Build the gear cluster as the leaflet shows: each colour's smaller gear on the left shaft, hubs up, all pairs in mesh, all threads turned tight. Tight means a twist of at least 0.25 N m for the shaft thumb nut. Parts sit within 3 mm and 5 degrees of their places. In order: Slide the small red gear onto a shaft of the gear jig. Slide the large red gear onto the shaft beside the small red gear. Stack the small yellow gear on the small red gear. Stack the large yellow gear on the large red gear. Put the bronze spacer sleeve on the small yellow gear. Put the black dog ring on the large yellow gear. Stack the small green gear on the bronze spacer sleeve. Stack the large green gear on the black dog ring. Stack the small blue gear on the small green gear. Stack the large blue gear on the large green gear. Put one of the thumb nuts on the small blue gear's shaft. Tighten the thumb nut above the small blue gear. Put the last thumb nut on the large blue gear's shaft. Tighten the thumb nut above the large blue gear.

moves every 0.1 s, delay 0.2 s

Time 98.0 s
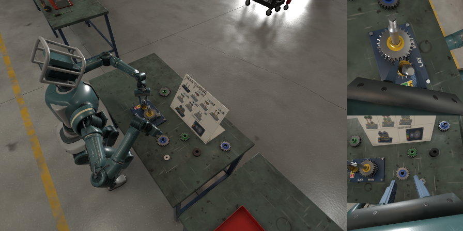C553 R478748405534587537573500432045e419729328 L446785482506587450400501490032e378727547

hold
R502501500500500500528 L499499502
R507505499 L498494506
R515511498500501500500 L496488513500498500500
R527520496500503500500 L490480523500493501500
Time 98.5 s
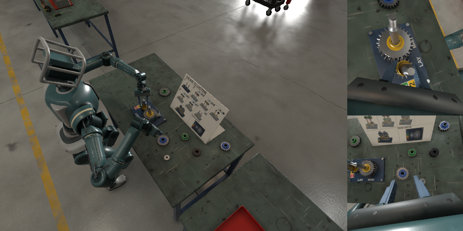C553 R478748405534587537573500432048e419729328 L445785483505587450400500490043e378727547

R536526495500504500500 L484475530500489501500
R540529494500504500500 L478475534500487500500
R543531494500504500500 L473476535500486500500
R544531494500504499500 L469477534500486500500
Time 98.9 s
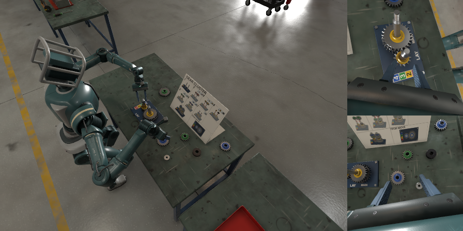C553 R489756404535587536571501429073e422727329 L441777492509587451402500481043e370723554

R544531493500504499500 L467479533500486500500e452486520
R544531493500504499500 L466481533500486501500e450485516
R544531493500504500500 L464482533500486501500
R544531494500504500500 L463483532500487501500
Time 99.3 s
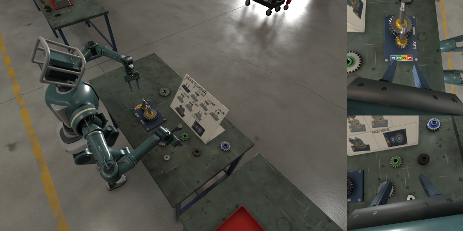C553 R511772401537587533566501425073e434722335 L426766510522587455410501457043e343715567

R543531494500504499500 L464484532500487500500
R540531494500504499500 L463485533500486500500
R535528495500504499500 L462486533500486501500
R526520497e519501522 L461486533500486501500
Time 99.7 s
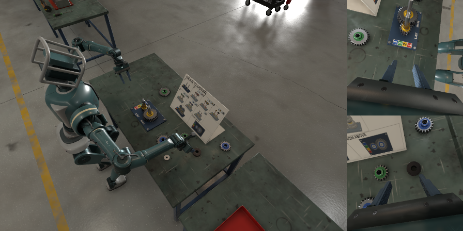C553 R528785398539587531562501421073e443721343 L412759522530587460419501441043e324713569

R515512498e512499514 L462488532500487501500
R506505499 L461489533500487501500
L460490533500486500500
L461491533500486500500
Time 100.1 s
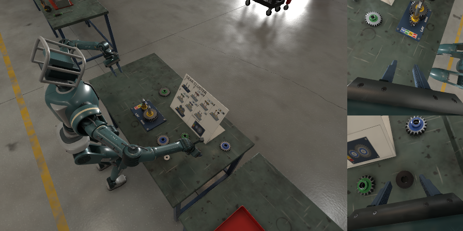C553 R539794397540587530559500419073e452721352 L395753537537587467434500425043e300715566

L461492534500486501500
L461493534500486501500
L461496534500487500500e471512477
R500500500 L463498533500487500500e476512479
